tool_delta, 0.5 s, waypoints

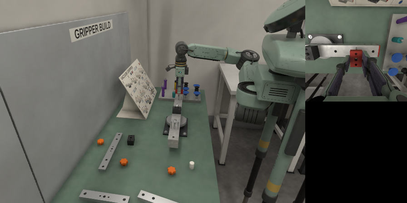R 157 476 1106, 0 100 0, 17 0 99, 31. Base. Camera 644, -1 45 89, 100 1 0

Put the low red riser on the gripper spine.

R501501513500500500489 B499500500
